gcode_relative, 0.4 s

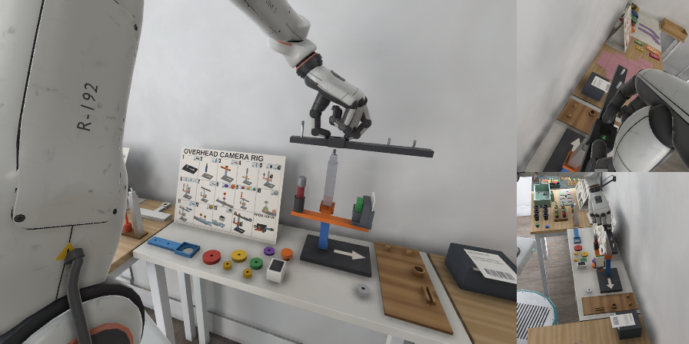R 685 31 369, 18 8 -98, 33 -94 -2, 18, tips 24 40 155, 25 94 157, 9 63 89, -15 60 80, -31 60 72. Camera 74 -211 481, 72 62 -31, 65 -76 1

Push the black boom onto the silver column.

G91 G1 X2.2 Y1.5 Z-2.3 A-0.3 B-0.8 C-0.5 S2.6
